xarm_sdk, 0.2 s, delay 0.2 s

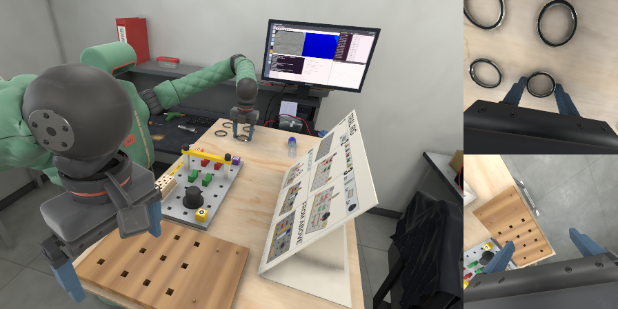R 628 -685 1276, 0 0 -100, -31 -95 0, 110. L 631 86 1092, 0 0 -100, 100 -6 0, 57. Base. Camera 817 -861 1581, -20 83 -52, 96 27 6
right.set_servo_cartesian([627.6, -685.4, 1276.2, 179.8, 0.1, -17.9])
right.set_gripper_position(850)
left.set_servo_cartesian([631.1, 85.8, 1092.1, 179.8, 0.0, 86.7])
left.set_gripper_position(442)
base.move(0.0, 0.0, 0.0)

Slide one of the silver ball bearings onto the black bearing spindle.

right.set_servo_cartesian([627.5, -685.4, 1276.2, 179.8, 0.0, -18.0])
left.set_servo_cartesian([631.2, 85.2, 1099.6, 179.8, 0.0, 86.7])
left.set_gripper_position(357)
